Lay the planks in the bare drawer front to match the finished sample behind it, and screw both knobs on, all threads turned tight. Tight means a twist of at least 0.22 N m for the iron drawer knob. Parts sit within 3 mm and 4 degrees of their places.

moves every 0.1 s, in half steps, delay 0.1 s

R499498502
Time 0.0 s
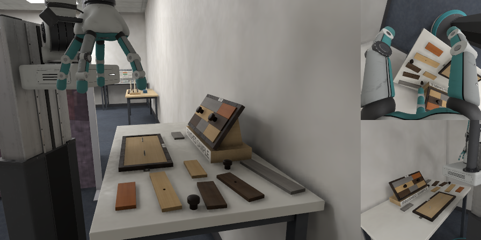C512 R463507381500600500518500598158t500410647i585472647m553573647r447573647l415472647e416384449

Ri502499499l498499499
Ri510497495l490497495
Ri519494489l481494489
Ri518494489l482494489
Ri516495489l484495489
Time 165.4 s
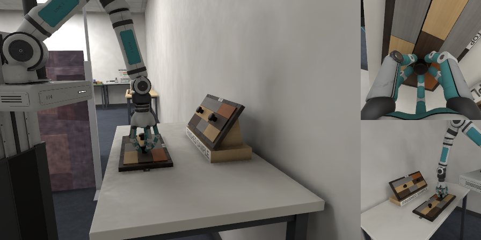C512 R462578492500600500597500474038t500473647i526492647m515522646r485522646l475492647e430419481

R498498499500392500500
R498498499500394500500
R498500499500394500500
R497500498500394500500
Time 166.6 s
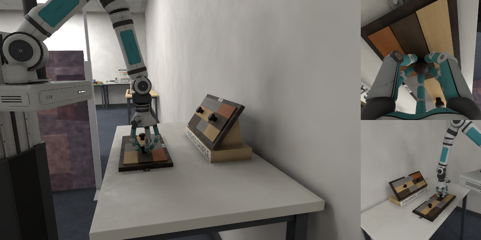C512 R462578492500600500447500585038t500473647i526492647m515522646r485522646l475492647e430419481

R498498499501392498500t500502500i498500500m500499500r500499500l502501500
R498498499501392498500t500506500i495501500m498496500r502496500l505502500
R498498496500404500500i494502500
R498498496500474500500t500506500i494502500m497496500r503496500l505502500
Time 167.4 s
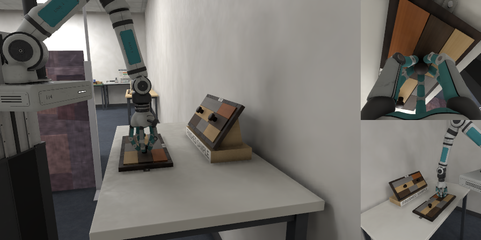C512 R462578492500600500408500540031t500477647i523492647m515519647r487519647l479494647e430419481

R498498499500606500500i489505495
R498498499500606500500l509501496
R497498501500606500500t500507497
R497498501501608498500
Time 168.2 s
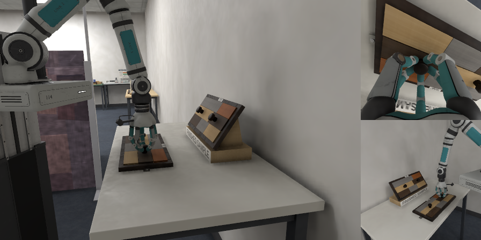C512 R462578491500600500542500591029t500478647i521493647m513518646r487518646l479493647e430420481

R497498501501606498500
R500498500502608501500
R500498500502608501500
R500496500501606498500i491504496m496493497r505493497l510502495
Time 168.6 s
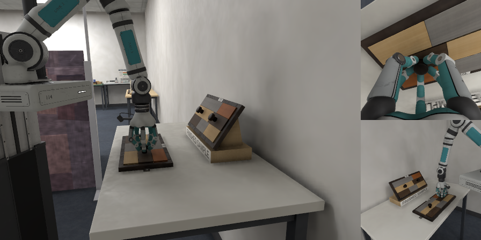C512 R462579492500600500594501533029t500478647i521493647m513519646r486518646l479493647e430420481

R500496500501606498500
R500498500501606498500
R500498500500608500500
R500496500500608500500
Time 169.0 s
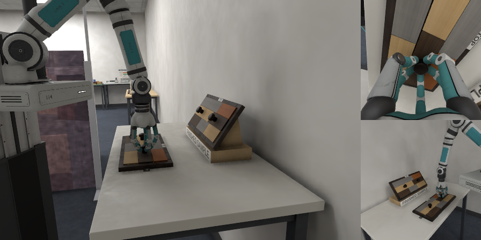C512 R462579492500600500590500457029t500478647i521493647m513519646r486518646l479493647e430420481

R500498500501606498500
R498498499501606498500
R498496499500608500500
R500498500500608500500
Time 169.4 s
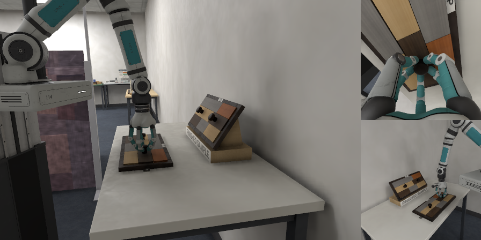C512 R462579492500600500532500405029t500478647i521493647m513519646r486518646l479493646e430420481

R498498499500606500500
R498496499501606498500
R498496499500606500500
R498498499500606500500
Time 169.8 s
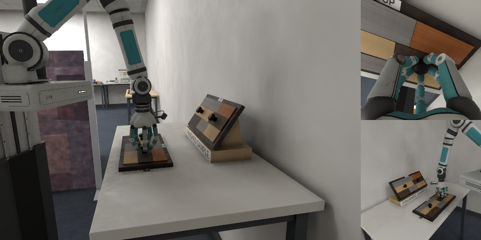C512 R462579492500600500455500411029t500478647i521493647m513519646r486518646l479494646e430420481

R498498499500584500500
R498496499500542500500
hold
hold
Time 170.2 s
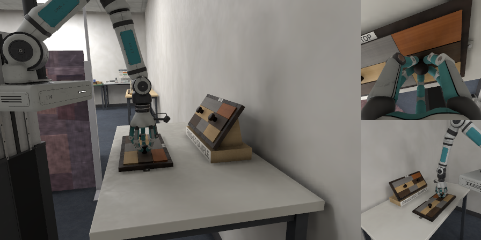C512 R462579492499600500413499450029t500478647i521493647m513519646r487518646l479494646e430420481

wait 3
R497496498
hold
hold
Rt500503499i495502498m498496498r502496498l505501498
Rt500501500i499500500m499500500r500500501l500501500
Rt500499500i501500500m500501500r500501500l499500500
Rm501501500r500501500
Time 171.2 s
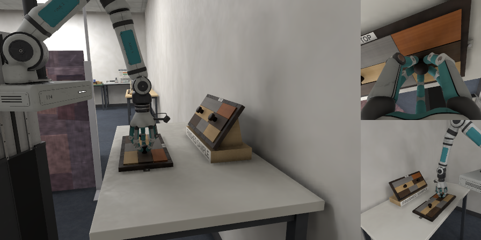C512 R462578492499600500413500450030t500478647i522493647m514519646r486518647l478493647e430419481

Rt500499499i501500499r499501499l499499499
Rt500499499i501500499m501501499
Rt500497500i503499500m502502500r498502500l497499500
Rm501502500r499502500
Rt500498500m501501500
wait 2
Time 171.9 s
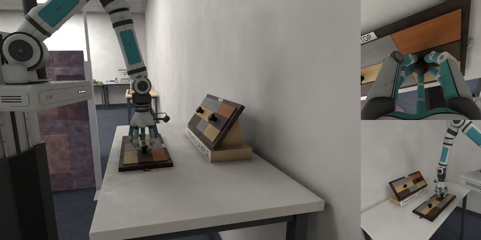C512 R462578492499600500413499450037t500473647i526492647m516522646r484521646l475492647e430419481

Ri500500499
R499498497501476498500
R499498497501434498500
R498498499500404500500
R498498499498396499500
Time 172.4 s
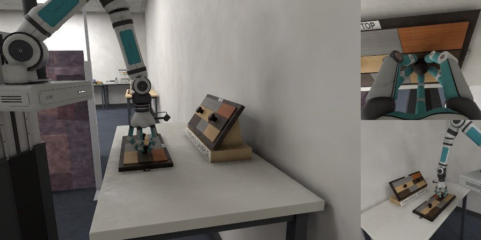C512 R462578491500600500433500426037t500473646i526492646m516522646r484522646l475492647e430419481

R498500499500394500500
R497498498500394500500
R497498498500394500500
R498498499500394500500
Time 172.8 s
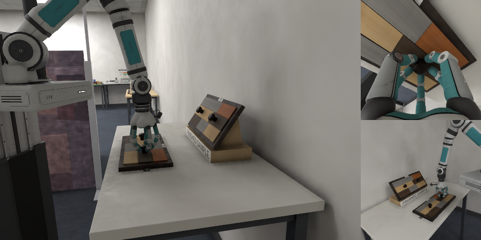C512 R462578491500600500506500400038t500473646i526492646m516522646r484522646l475492647e430419481

R498498499500394500500
R498498499500392500500
R498498499500392500500
R498498499500394500500
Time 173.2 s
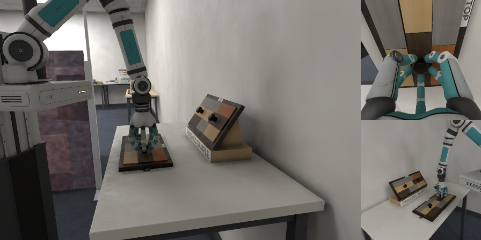C512 R462578492500600500576500435038t500473646i526492646m516522646r484522646l475492647e430419481

R498498499500394500500
R497498498500394500500
R497498498500394500500
R498498499500394500500
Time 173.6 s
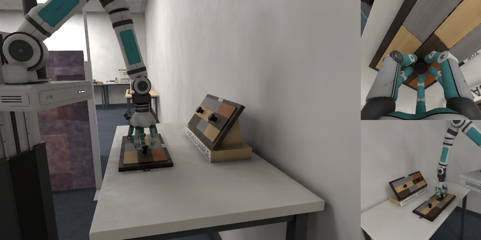C512 R462578491500600500600500508038t500473646i526492646m516522646r484522646l475492647e430419481

R498500499500394500500
R498500499500394500500
R498498499500394500500
R498498499500394500500
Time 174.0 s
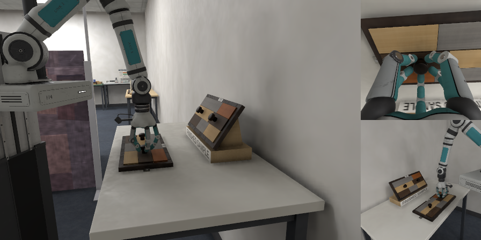C512 R462578492500600500565500576038t500473646i526492646m516522646r484522646l475492647e430419481

R497498498500392500500
R497498498500392500500
R498498499500394500500
R498498499500394500500
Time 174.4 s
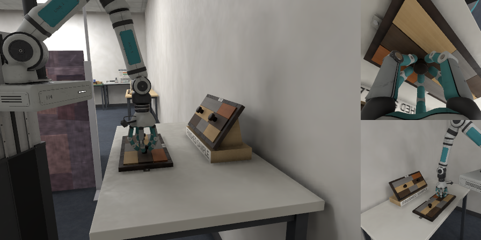C512 R462578492500600500490500600038t500473646i526492646m516522646r484522646l475492647e430419481

R498498499500394500500
R498498499500394500500
R497498498501394498500
R497498498501394498500t500502500i498500500m499499500r501498500l502500500
